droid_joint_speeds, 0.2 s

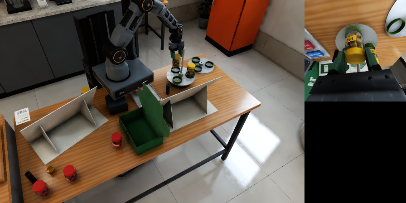R joints -88 32 107 -18 43 108, 117 441 974, 21 -3 -98, 13 99 0, 50. Torso joints 580. Base. Camera 1053 -457 1864, -55 41 -73, 59 81 0

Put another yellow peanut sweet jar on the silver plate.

[0.06, 0.08, 0.07, -0.10, -0.12, 0.04, 0.57, 0.000, 0.000, 0.000, 0.00]
